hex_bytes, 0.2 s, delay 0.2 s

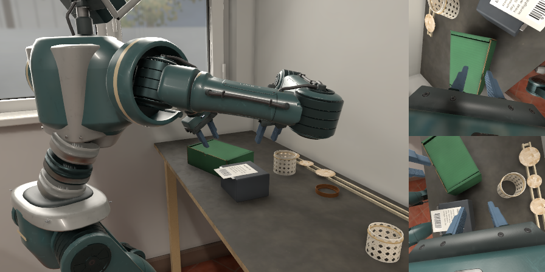R 190 295 953, -19 89 41, 91 1 41, 50. L 14 321 1032, 37 88 29, -70 47 -54, 40. Base. Camera 454, -1 29 96, 100 2 0

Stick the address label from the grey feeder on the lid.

8008008008008008008BD800800800800800800A376348DB6BC
